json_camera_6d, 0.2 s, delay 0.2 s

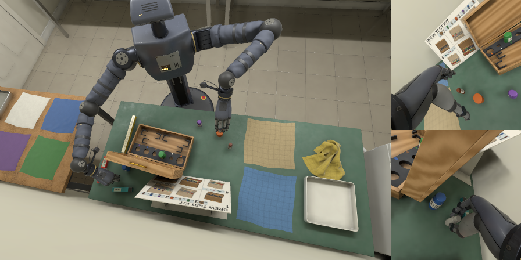R -459 270 1149, 10 35 93, 89 38 -24, 12, tips 15 31 124, 24 58 125, 6 58 125, -10 41 57, -22 41 51. L 122 -53 1013, 10 35 93, 17 -93 33, 96, tips 15 12 123, 21 -106 124, 4 -106 125, -13 -107 122, -28 -104 102. Base. Camera 1960, -10 -35 -93
{"right": {"position": [-0.459, 0.270, 1.149], "rotation": [0.439, -0.855, 0.277, 0.893, 0.382, -0.237], "gripper": 0.012, "thumb": [0.015, 0.031, 0.124], "index": [0.024, 0.058, 0.125], "middle": [0.006, 0.058, 0.125], "ring": [-0.010, 0.041, 0.057], "little": [-0.022, 0.041, 0.051]}, "left": {"position": [0.122, -0.053, 1.013], "rotation": [-0.980, -0.125, 0.154, 0.170, -0.928, 0.332], "gripper": 0.096, "thumb": [0.015, 0.012, 0.123], "index": [0.021, -0.106, 0.124], "middle": [0.004, -0.106, 0.125], "ring": [-0.013, -0.107, 0.122], "little": [-0.028, -0.104, 0.102]}, "base": [0.000, 0.000, 0.000]}

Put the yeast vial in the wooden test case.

{"right": {"position": [-0.463, 0.263, 1.131], "rotation": [0.440, -0.854, 0.277, 0.893, 0.382, -0.237], "gripper": 0.000, "thumb": [0.016, 0.045, 0.120], "index": [0.023, 0.051, 0.123], "middle": [0.006, 0.053, 0.123], "ring": [-0.010, 0.043, 0.056], "little": [-0.021, 0.041, 0.051]}, "left": {"position": [0.122, -0.053, 1.013], "rotation": [-0.980, -0.125, 0.154, 0.170, -0.928, 0.332], "gripper": 0.096, "thumb": [0.015, 0.012, 0.123], "index": [0.021, -0.106, 0.124], "middle": [0.004, -0.106, 0.125], "ring": [-0.013, -0.107, 0.122], "little": [-0.028, -0.104, 0.102]}, "base": [0.000, 0.000, 0.000]}
